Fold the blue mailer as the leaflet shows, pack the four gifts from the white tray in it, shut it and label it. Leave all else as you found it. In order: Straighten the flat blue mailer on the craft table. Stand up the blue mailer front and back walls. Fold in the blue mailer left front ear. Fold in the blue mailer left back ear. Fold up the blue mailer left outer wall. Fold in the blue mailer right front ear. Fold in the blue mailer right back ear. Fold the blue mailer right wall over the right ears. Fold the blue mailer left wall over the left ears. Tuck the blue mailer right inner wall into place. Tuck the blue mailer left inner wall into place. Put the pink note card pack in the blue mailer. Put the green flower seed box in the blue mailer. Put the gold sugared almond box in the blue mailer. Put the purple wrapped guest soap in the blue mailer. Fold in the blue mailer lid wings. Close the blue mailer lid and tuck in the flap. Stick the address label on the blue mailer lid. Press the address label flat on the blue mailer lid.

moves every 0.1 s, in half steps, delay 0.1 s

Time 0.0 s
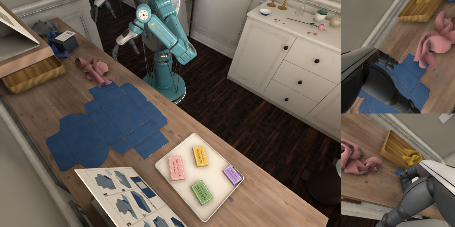C553 R408636531500600500409500458096t515488623i521606624m504606625e382603593 L450645455500600500591500542096t515512623i521394624m504394625e525645461

hold
R500494500e502480506 L500494500
R503478501e509446514 L503478501e496486501
R503460501e516418522 L503460501e496470501
R503448501498500501500e519410526 L503450501e498456501
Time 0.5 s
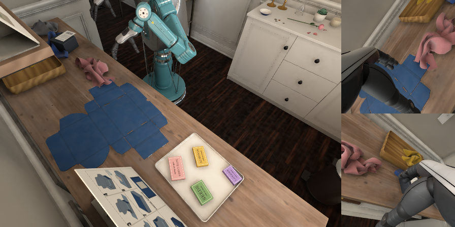C553 R408632531500600500409500458096t515488623i521606624m504606625e384593596 L450640455500600500591500542096t515512623i521394624m504394625e524642461

R501448502e520416523 L500448500e502448499
R498450501500500500500e519424519 L497450499e502448499
R497460499e516434516 L497460499e505456503
R497476499e512452511 L498476501e504474505
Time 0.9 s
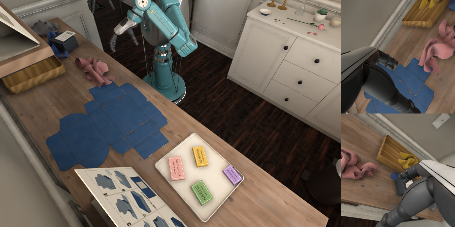C553 R408621531500600500409499458096t515488623i521606624m504606625e388577600 L450630455500600500591500542096t515512623i521394624m504394625e525631461

Re506476506 Le499492503
R497502499 L497500499
hold
hold
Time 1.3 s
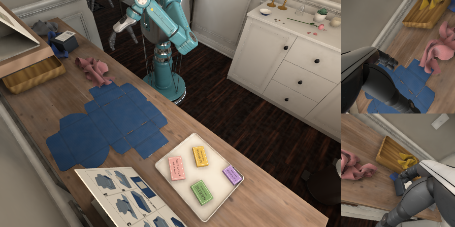C553 R408621531500600500409500458096t515488623i521606624m504606625e388574601 L449629454500600500591500542096t515512623i521394624m504394625e524630462

hold
hold
B500503502
B500511505
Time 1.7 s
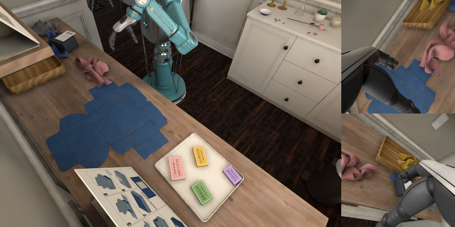C553 R408621530500600500409500458096t515488623i521606624m504606625e388574600 L450629454500600500591500542096t515512623i521394624m504394625e525630461

B501520509
R503500495502500499500 B501529512
B501537516
L502502499 B501544520
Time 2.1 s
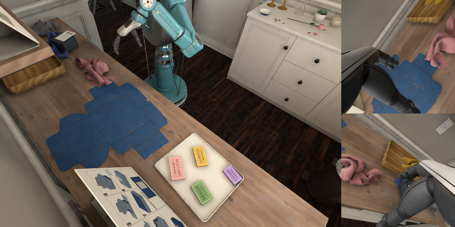C553 R415621517500600500411500455096t515488623i521606624m504606625e393574586 L459629442500600500589500545096t515512623i521394624m504394625e534630452

B501551523
B501557525
B501562527
B501565529
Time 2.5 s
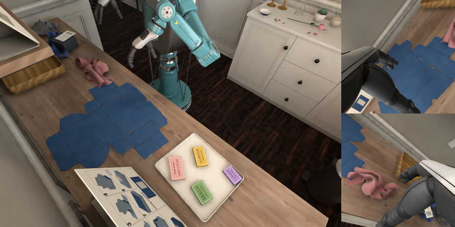C553 R431621489500600500414500448096t515488623i521606624m504606625e403574556 L481629418500600500586500552096t515512623i521394624m504394625e555630433

B500567531
B500569531
B501569531
B501568531
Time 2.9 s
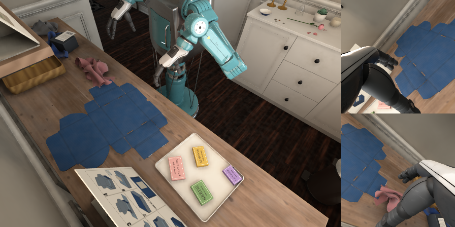C553 R454621456500600500420500440096t515488623i521606624m504606625e420574521 L510629390500600500580500560096t515512623i521394624m504394625e582630413

B501566530
B501563528
B501558526
B500552523
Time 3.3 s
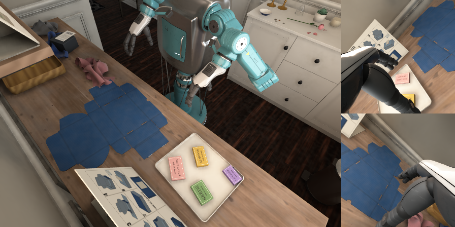C553 R477621428500600500425500434096t515488623i521606624m504606625e438574490 L539629367500600500575500566096t515512623i521394624m504394625e608630396

B500546521
L499498503 B501540518
B501532514
B501523510
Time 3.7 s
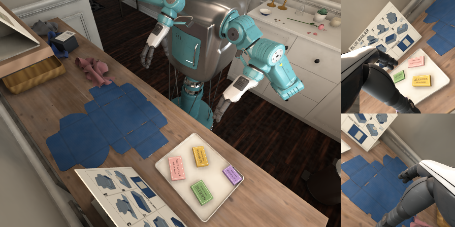C553 R494621411500600500429500430096t515488623i521606624m504606625e451574471 L559629354500600500571500570096t515512623i521394624m504394625e626630387

B501514507
hold
hold
hold
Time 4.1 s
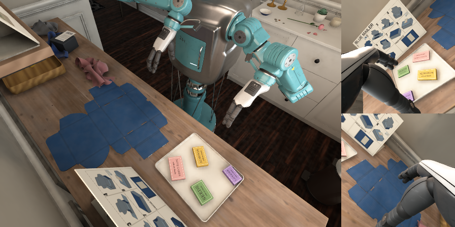C553 R497621408500600500430500429096t515488623i521606624m504606625e453574467 L563629352500600500570500571096t515512623i521394624m504394625e630630385

hold
hold
hold
R503502501501500497500
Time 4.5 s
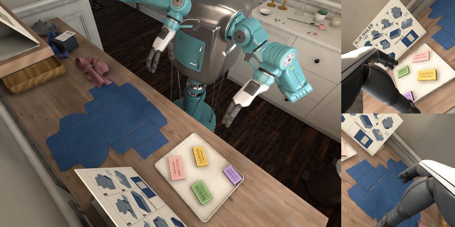C553 R497621408500600500430500429096t515488623i521606624m504606625e453574467 L563629352500600500570500571096t515512623i521394624m504394625e630630385

R508506504501500491500
R516512505505500482500e492508502
R526518509508502472500e489512504
R536522514511504461500e483516507
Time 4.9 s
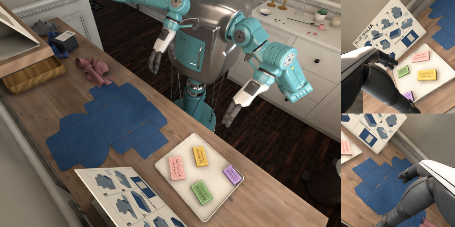C553 R501623409512599504430511429096t515488623i521606624m504606625e452576467 L563629352500600500570500571096t515512623i521394624m504394625e630630385

R548522518512506452500e479522507
R557516520515508441500e476528510
R566504523518512431500e473532513
R573490525521516422500e471534515
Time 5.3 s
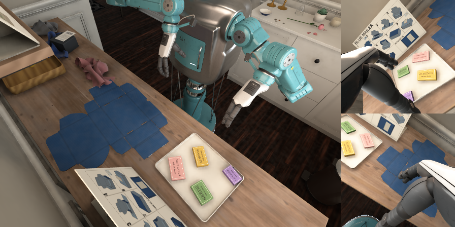C553 R514626414551585511438546436096t515488623i521606624m504606625e447581469 L563629352500600500570500571096t515512623i521394624m504394625e630630385

R576474522525522414500e468540519
R573452517529528407500e467546521
R561428508534534401500e466550525
R542406495540538395500e465556530
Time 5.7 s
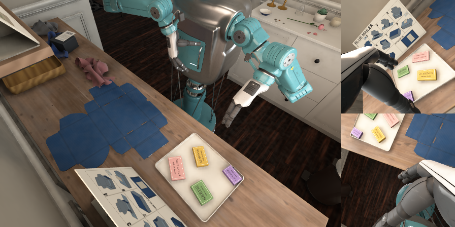C553 R531614417594533509473587459096t515488623i521606624m504606625e441590473 L563629352500600500570500571096t515512623i521394624m504394625e630630385

R514388479545544389500e467560534
R479380461552550387500e465562541
R442384443558554385500e469564541
R401400427564556383500e472564545
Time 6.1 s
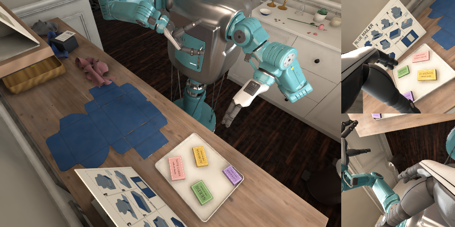C553 R528588409587459472541591492096t515488623i521606624m504606625e434602481 L563629352500600500570500571096t515512623i521394624m504394625e630630385

R362426416569558381500e476564550
R329464412574558382500e481564552
R306508417578556383500e483562554
R295556431581556384500
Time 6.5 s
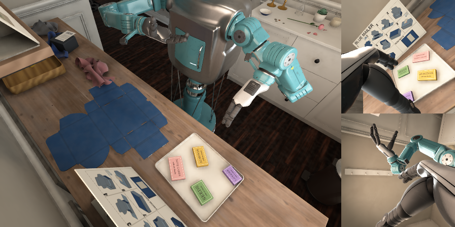C553 R492578389516442420595531496096t515488623i521606624m504606625e430614491 L563629352500600500570500571096t515512623i521394624m504394625e630630385

R298602451582554388500
R302626479574556397500e494550561
R302622511562560419500e497550562
R310614542555560441500e499546563
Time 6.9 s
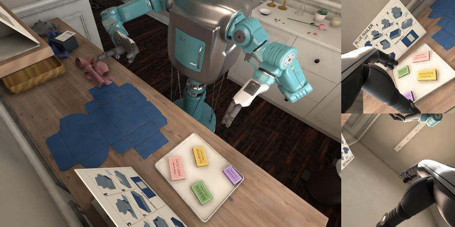C553 R447603383456501410586473457096t515488623i521606624m504606625e428624504 L563629352500600500570500571096t515512623i521394624m504394625e630630385

R330614565554552453500e502540565
R360614582554542458500e505534561
R396614594553530462500e506530559
R426606597550520465500e507524554
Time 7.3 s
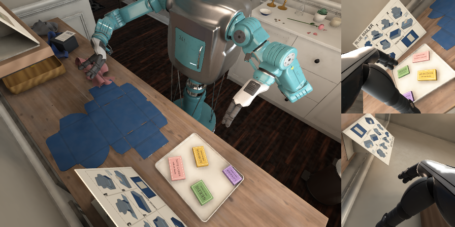C553 R417629400440549437559473424096t515488623i521606624m504606625e428631517 L563629352500600500570500571096t515512623i521394624m504394625e630630385

R451592595546512466500e508518550
R471576593541506470500e506512544
R484562587536500474500e505508542
R493550576529498478500e505506534
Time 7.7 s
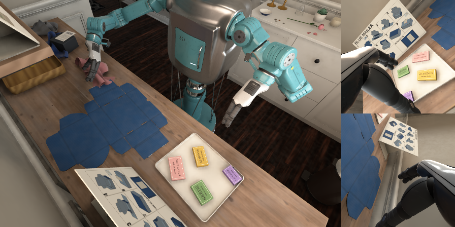C553 R410647421451577458550485415096t515488623i521606624m504606625e430634527 L563629352500600500570500571096t515512623i521394624m504394625e630630385

R500536565523496480500e505504528
R504526553518494484500e505502522
R504518539515496487500e503500516
R502512527510498493500e501500508
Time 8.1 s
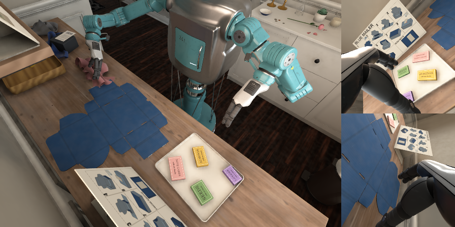C553 R411653433462587468552491415096t515488623i521606624m504606625e431635532 L563629352500600500570500571096t515512623i521394624m504394625e630630385

R502506514505498496500
hold
hold
hold
hold
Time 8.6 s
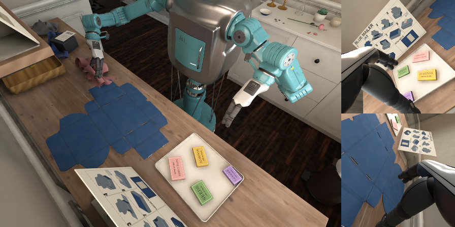C553 R411654435464588469552492415096t515488623i521606624m504606625e431635533 L563629352500600500570500571096t515512623i521394624m504394625e630630385

L493504498503500503500
L479510492507498510500
L462520487512498517500e482522497
L446528482518498524500e472534496
L426534479522496531500e463538495
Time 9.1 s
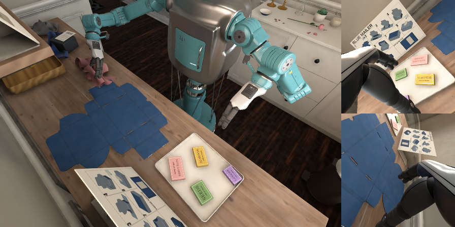C553 R411654435464588469552492415096t515488623i521606624m504606625e431635533 L557632350491599506569501572096t515512623i521394624m504394625e627634384

L409538479526496536500e456542493
L393544480529496539500
L378546484531496538500
L365544492532496536500e427538490
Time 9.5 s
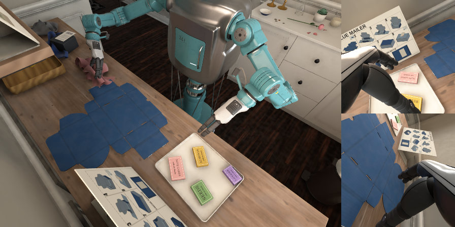C553 R411654434464588469552492415096t515488623i521606624m504606625e431635533 L536640347467591526567503574096t515512623i521394624m504394625e616642382

L358542501529498533500e425532488
L358540509526498529500e425526490
L363536518525498526500e426522492
L373528524521500521500e431514493
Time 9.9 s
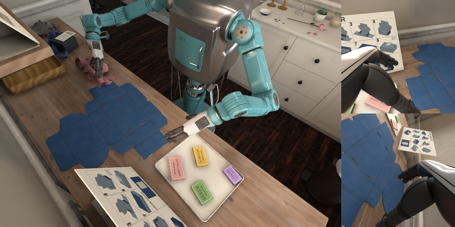C553 R411654434464588470552492415096t515488623i521606624m504606625e431635533 L506648348449574543566501575096t515512623i521394624m504394625e600647379

L389522527516500516500e437510495
L410518527511500513500e449506497
L434514523507500510500e464502499
L459508515e477500499
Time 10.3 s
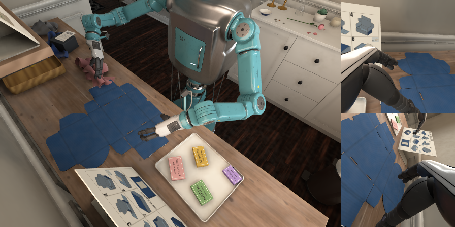C553 R411654434464588469552492415096t515488623i521606624m504606625e431635533 L484652354442563552566500575096t515512623i521394624m504394625e588648378

L481504506
L494500502501500502500
hold
hold
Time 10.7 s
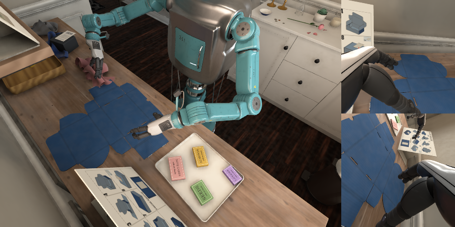C553 R411654434464588469552492415096t515488623i521606624m504606625e431635533 L480653355441561552567500575096t515512623i521394624m504394625e587649378

R497502499m500499500 L497504499m500501500
R489518491t500504501i500495501m500495500 L489520493t500496501i500505501m500505500
R480536483t500507501i500493501m500492500 L481536485t500493501i500507501m500508500
R475546481t500511501i500489501m500488500 L477544480t500489501i500511501m500512500
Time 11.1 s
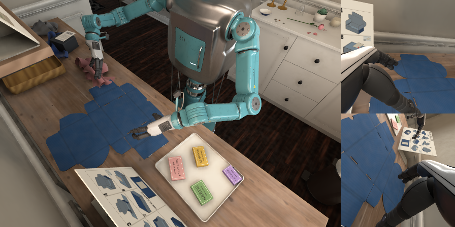C553 R410656433464588469552492415096t515490624i521602625m504603625e431636531 L479656354441561552567500575096t515510624i521398625m504397625e584649379

R475546481t500513500i500488500m500488500 L474546479t500487500i500512500m500512500
R475544481t500512500i500489500m500488500 L474546479t500488500i500511500m500512500
R474544479t500512500i500489500m500488500 L475546481t500488500i500511500m500512500
R474546479t500513500i500488500m500488500 L475546481499498498500t500487500i500512500m500512500
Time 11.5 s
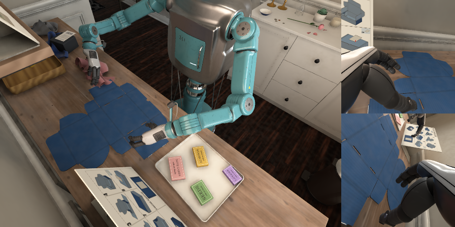C553 R404666429464588469552492415068t515505624i521588625m504588625e433639526 L473665350441561553567500574067t515495624i521412626m504412625e578651380

R477546480t500513500i500489500m500488500 L475546481t500487500i500511500m500512500
R475544481t500511500i500488500m500488500 L476544478t500489500i500512500m500512500
R475544481t500502500i500495500m500495500 L476544478t500498500i500505500m500505500
R474544479t500502500i500494500m500495500 L474546479t500498500i500506500m500505500
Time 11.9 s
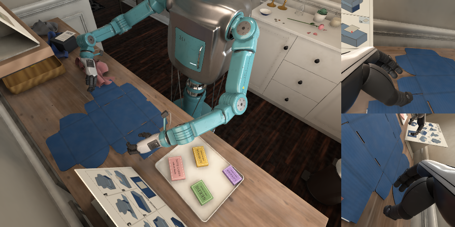C553 R399676425465588469552492415039t515519624i521573626m504573625e434642520 L468675346441562553566499575038t515481624i521427626m504427625e570650382

R477544480t500503500i500494500m500495500 L475544481t500497500i500506500m500505500
R484540488m500495500 L486540488m500505500
R494536495t500505500i500494500m500495500 L496536495t500495500i500506500m500505500
R500534500t500505500i500494500m500495500 L500534500t500495500i500506500m500505500
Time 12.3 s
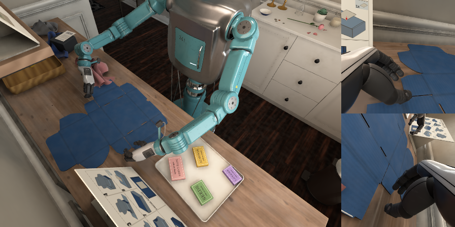C553 R395685422464588469552492415031t515522625i521567626m504568625e436644515 L464684342441562552566500575030t515478625i521433626m504432625e562649383

R501532502t500505500i500494500m500495500 L501532502t500495500i500506500m500505500
R503520503t500505500i500494500m500495500 L503522501t500495500i500506500m500505500
R508508506t500505500i500494500m500495500 L510512505t500495500i500506500m500505500
R527508512502498499500t501505500i500493500m500495500 L528512516499498498500t500495500i500506500m499505500
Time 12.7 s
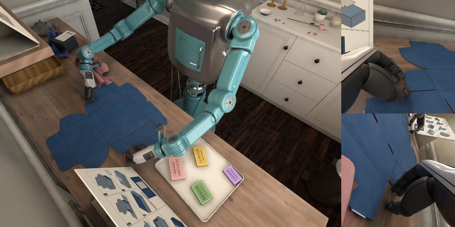C553 R396689422464588469552491415019t514528625i521561626m504562625e437645515 L464688342440561552566501575019t515472625i521440626m505437626e562650384

R548508520502496499500t501505500i500493500m500495500 L546512527501496497500t500495500i500507500m499506500
R560508525502494499500t500505500i501493500m500495500 L560510536501496497500t500495500i500507500m499506500
R562508522502494499500t500505500m500495500 L560512537t499495499m500506499
R562508522504494499500t500505500m500494500 L560512537501498497500t499495500m500501499
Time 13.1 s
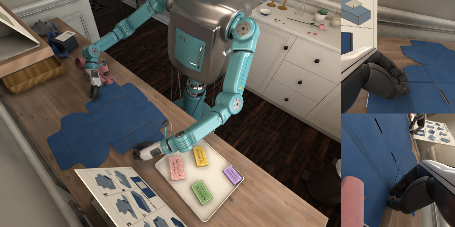C553 R405689425464588468554491417004t515534625i521550625m504555626e438648524 L473687348439562550564501577007t516466625i521447626m504441626e577657387

R564508524504494499500t500505500i500501500 L560512537503496497500t500495500e580516514
R564508524501494497500t500506500 L560510537t500496500
R564508522501494497500t500507500 L558510538501498497500t500494500
R562506522t501508498i500499500m500498499 L558510538501498497500t500497499i500503499
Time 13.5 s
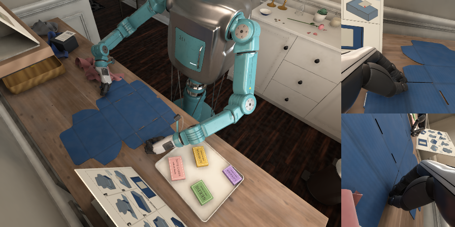C553 R417689430466588467557492419000t515538625i521548624m504550626e440649532 L485688354437562548562501579001t515462625i521451625m505440625e593660390

R559506521502496499500t502519492i499491496m500494497 L558508538503496497500t501492497i500505498m500503499
R540508514502496499500t503523490i499487494m500493496 L558508538i499507497m499504499
Rt504526488i499484492m501493496 L553508536501498497500t501492498
R505508503t505530484i497482490m501492495 L535508525
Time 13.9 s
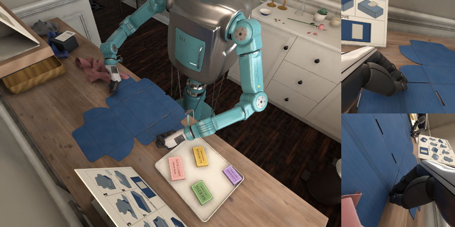C553 R427689433466588466559492420000t514542624i523548624m504548624e441650536 L497688361436562546559501580000t514461624i521453624m504442625e606660395

Lt502492498
Rt506529485i498482490
hold
Lm500502500
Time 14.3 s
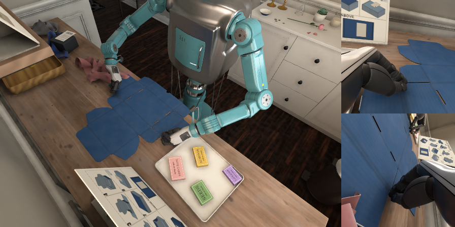C553 R427689433467588466560492420000t513544623i521547624m504548624e441650536 L499688363436562546559501581000t513461625i520454624m504443625e608659395

hold
B495499500
B483499500
B468500500
